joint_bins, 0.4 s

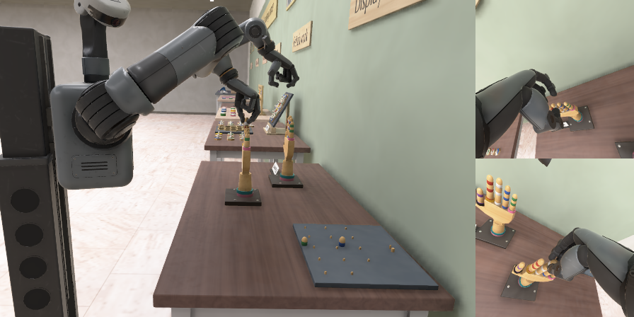R joints 125 27 -88 98 94 -95 123, 501 122 1020, -1 1 -100, 86 -51 -1, 6, tips 17 36 123, 25 58 124, 6 58 124, -14 42 57. L joints 98 65 -61 70 -98 85 -151, 658 196 1123, 0 0 -100, -100 -3 0, 14, tips 17 -25 107, 26 -68 110, 6 -44 75, -13 -40 67. Torso joints 510. Base. Camera 130 -974 1156, 29 93 -23, 96 -29 3

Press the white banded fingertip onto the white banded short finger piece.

126 127 127 129 127 129 131 0 128 130 127 128 127 128 128 127 128 128 128 128 128 128 128 128 128 128 128 38 128 128 128 128 128 128 128 128 128 128 128 128 128 128 128 128
